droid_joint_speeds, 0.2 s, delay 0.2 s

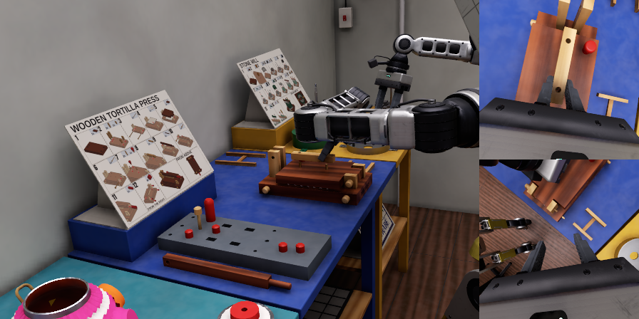R joints 100 24 -87 74 109 -84 -39, 520 -43 233, 0 34 -94, 100 0 0, 56. L joints 85 28 -88 91 55 -94 99, 555 165 120, 40 31 -86, 61 -79 0, 23. Torso joints 418. Base. Camera -711 977 643, 87 -36 -33, -41 -91 -9

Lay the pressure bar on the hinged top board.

[0.00, 0.00, 0.00, 0.00, 0.00, 0.00, 0.00, 0.49, -0.04, 0.00, -0.02, 0.00, -0.04, 0.03, 0.02, 1.00, 0.000, 0.000, 0.000, 0.00]
